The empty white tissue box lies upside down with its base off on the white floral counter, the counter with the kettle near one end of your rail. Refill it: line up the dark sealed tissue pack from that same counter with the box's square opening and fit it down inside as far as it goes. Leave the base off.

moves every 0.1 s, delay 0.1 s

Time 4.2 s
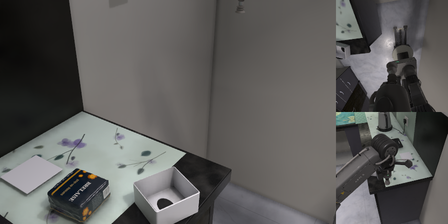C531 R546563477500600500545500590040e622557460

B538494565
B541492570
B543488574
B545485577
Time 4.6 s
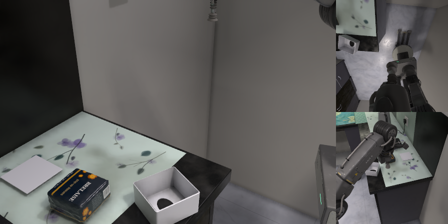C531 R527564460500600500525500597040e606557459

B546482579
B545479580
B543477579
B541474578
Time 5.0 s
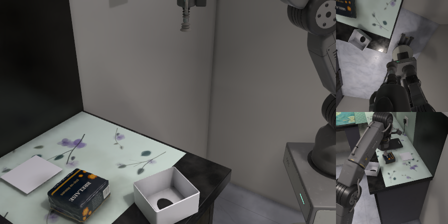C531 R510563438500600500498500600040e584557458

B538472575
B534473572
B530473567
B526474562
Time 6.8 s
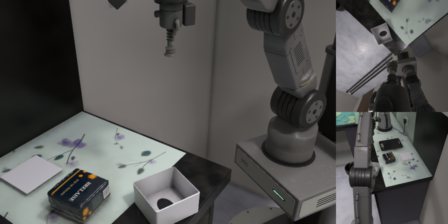C531 R505563407500600500457500590040e564557455

Re505488504
Re506486504
Re506486505
Re506484505
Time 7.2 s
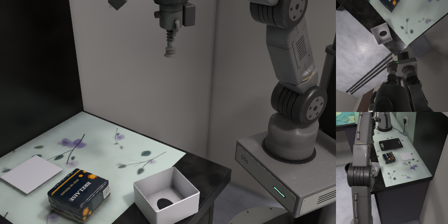C531 R505564407500600500457500590040e565553457

Re506482505
Re506480505
Re506478505
Re506478505
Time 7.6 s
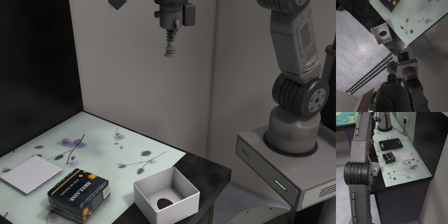C531 R505564407500600500457500590040e569542459

Re506477505
Re505477504
Re504477503
Re504477503
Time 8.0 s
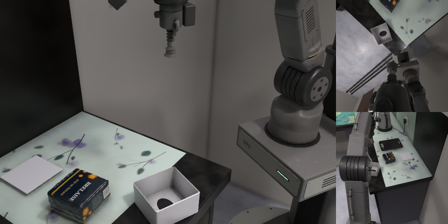C531 R504564407500600500457500590040e571532461

R500500500e504477503
Re503478502
Re502479502
Re502479501
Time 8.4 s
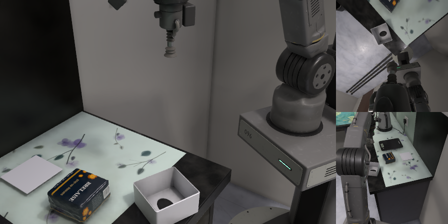C531 R504564407500600500457500590040e572522462

Re501479501
Re501479501
Re500479500
Re500479500
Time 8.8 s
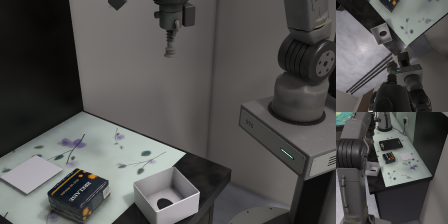C531 R504564407500600500457500590040e572516462

Re500480500
Re499483500
R500499500e499487500
Re499489500
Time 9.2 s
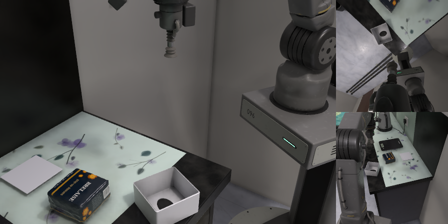C531 R504564407500600500457500590040e572506462

Re500491499
Re500492499
hold
hold
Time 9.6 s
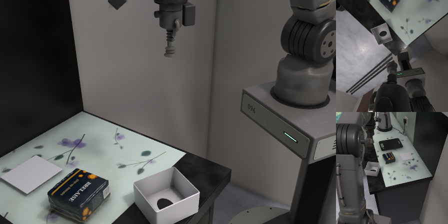C531 R504564407500600500457500590040e572502462

hold
hold
R496502499
R489506497
R479513494
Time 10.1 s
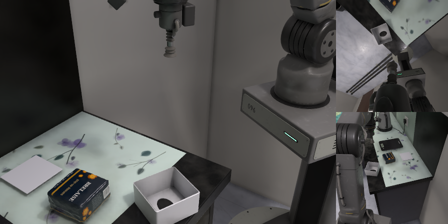C531 R504564407500600500457500590040e571503462

R471519491500499500500
R466524489500498500500
R463527489
R462530490500498501500
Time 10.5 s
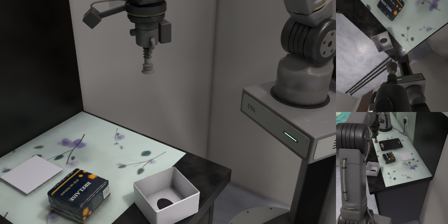C531 R490573403501600500456500590040e557512454

R463531490
R465532489499498500500
R467534489499498500500
R468536490500498501500
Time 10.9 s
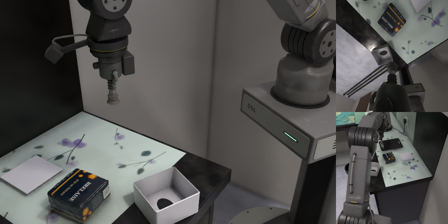C531 R474587398501600500453500588040e543526447

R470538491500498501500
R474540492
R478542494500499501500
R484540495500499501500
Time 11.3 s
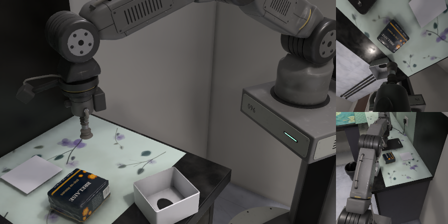C531 R462605394500600500451500587040e532543441

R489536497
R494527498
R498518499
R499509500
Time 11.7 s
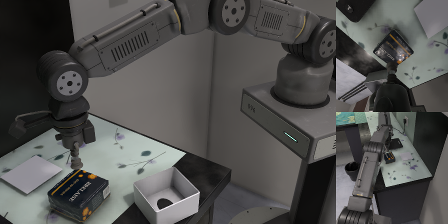C531 R457619393500600500450500587040e529552439

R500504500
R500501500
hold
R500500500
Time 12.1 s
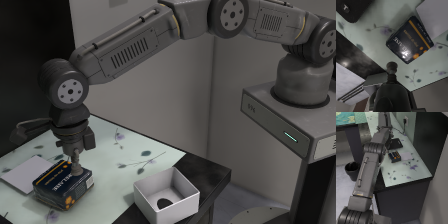C531 R457621393500600500450500587040e529552439

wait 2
R496500504
R490501508
R483502513
R479504516
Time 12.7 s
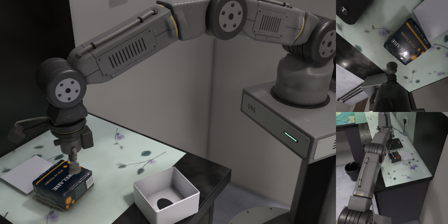C531 R454621395500600500450500587040e527556441

R482505514
R488505510
R494503505
R497502502
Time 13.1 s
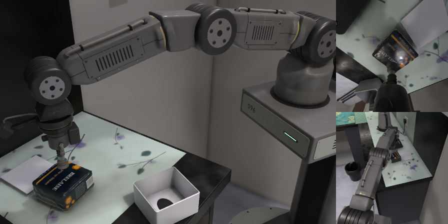C531 R448623401500600500450500587040e524563442

hold
hold
hold
R499506502500500500460
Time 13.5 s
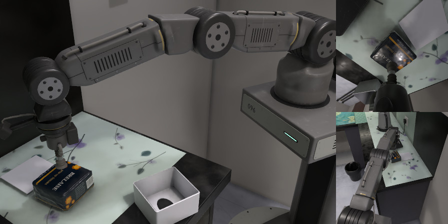C531 R447623401500600500450500587040e524565442

R497512503
R497515503
R498515502
R499511501
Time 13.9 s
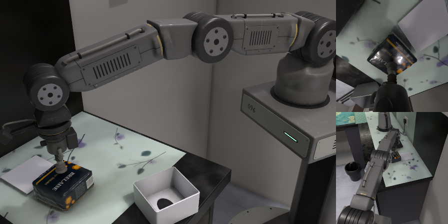C531 R446628402500600500450500587000e523569442

R500505500
hold
R500500500
hold
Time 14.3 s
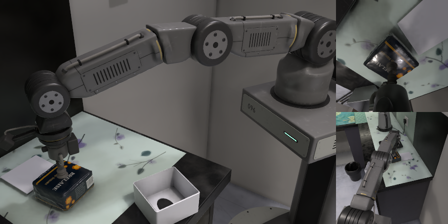C531 R446631402500600500450500587000e523569442

hold
R501494500
R503487499
R509478498500502500500
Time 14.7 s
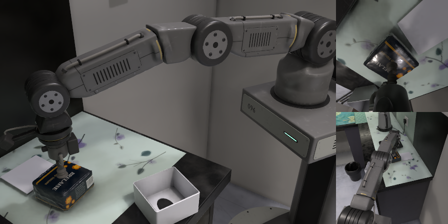C531 R446629402500600500450500587000e523566442

R518472496500505500500
R530470494500508500500
R539474493500511500500
R543481492500513501500
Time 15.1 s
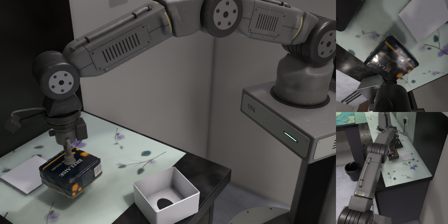C531 R454619401499600500457500590000e528549443

R545486491501515502500
R546490491501515503500
R547492491500515504500
R547495491500514504500
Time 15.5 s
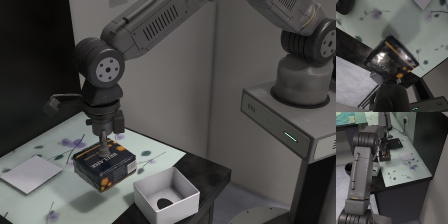C531 R476612396495600501480498598000e546525442

R547498490501513504500
R543501491500510504500
R537502493500507503500
R527503495
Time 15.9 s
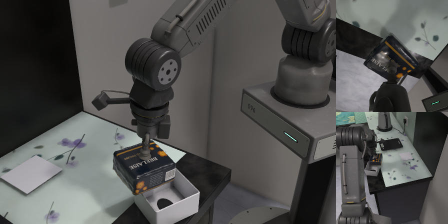C531 R494611393489599502497497600000e557518441

R516504496
R508504498
R503503499
hold
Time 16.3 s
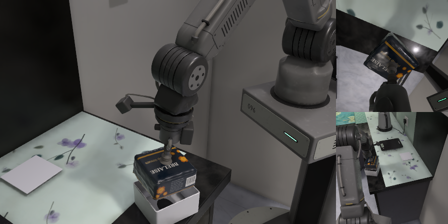C531 R503613391488599503500497600000e561516440

hold
hold
R500503501
R500506501
R500506500
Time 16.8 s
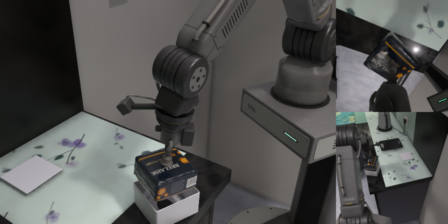C531 R503614391488599503499497600000e561516440

R501505500
R501503499500500499500
R502502499500500498500
R502501499500500497500
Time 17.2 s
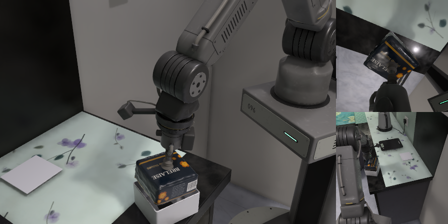C531 R503616391489599503499497600000e560517439

R501500499500500496500
R500501499500500496500
R500501500500500496500
R500501500500500496500
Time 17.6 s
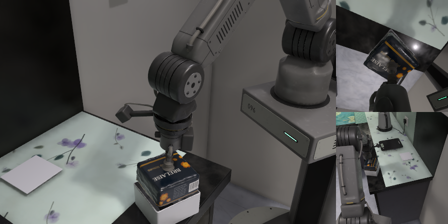C531 R503616391495600503499497600000e558518439

R500501500500500497500
R501502500499500498500
R501501500498500498500
R501501501
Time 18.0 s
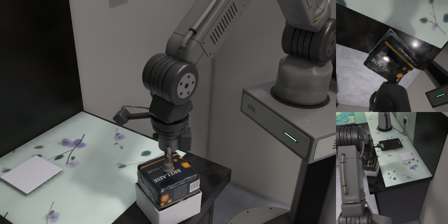C531 R503617391499600502499498600000e557519440

R501501501498500499500
hold
hold
R501500500
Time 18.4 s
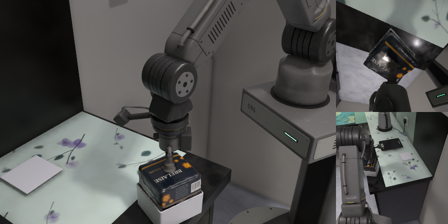C531 R504617391500600500499500600000e556518441

R501501500
hold
R500500499
hold
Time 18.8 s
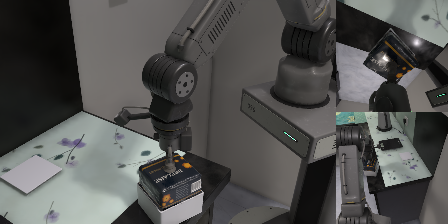C531 R504617391500600500499500600000e556518440

hold
hold
R500508500
R500515500
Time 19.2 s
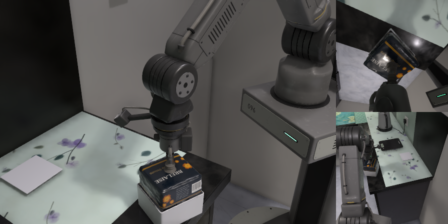C531 R504618391500600500499500600000e556519440

R500514500
R500510501500500500530
R500506501
R500503500
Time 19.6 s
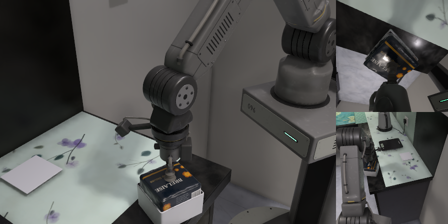C531 R504623391500600500499500600000e554521439

hold
hold
hold
hold
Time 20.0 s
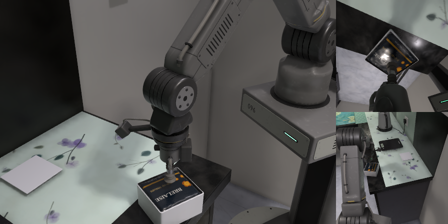C531 R504623391500600500499500600040e554521439

hold
R500507500
R500513500
R500514500
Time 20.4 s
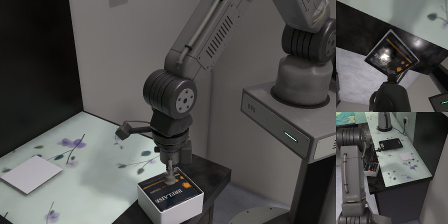C531 R504626391500600500499500600040e554521438

R500512500
R500509500
R500506500
R500503500
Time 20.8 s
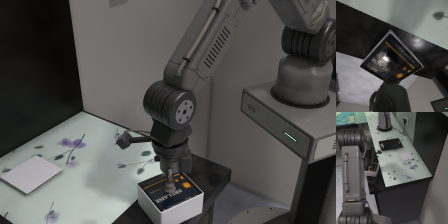C531 R504630391500600500499500600040e552524436

hold
hold
hold
R500496500
R500491500
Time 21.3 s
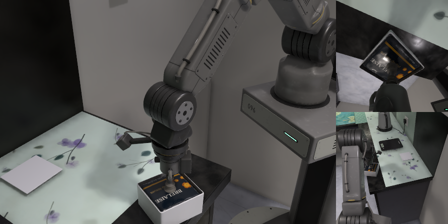C531 R504630391500600500499500600040e552524437

R500483500
R501474501
R502464502
R504458504
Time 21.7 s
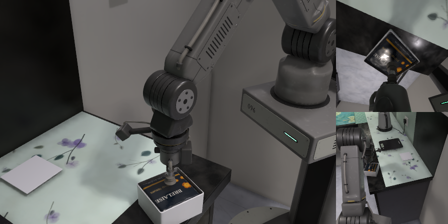C531 R505621391500600500499500600040e556518440

R510459508
R514465512
R511478510
R506490505
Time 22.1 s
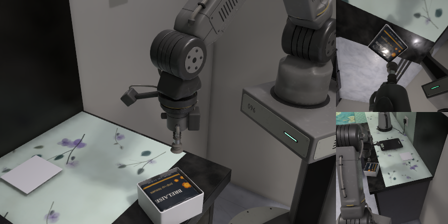C531 R509604395500600499499501600040e564510447

hold
hold
hold
hold
R500500501
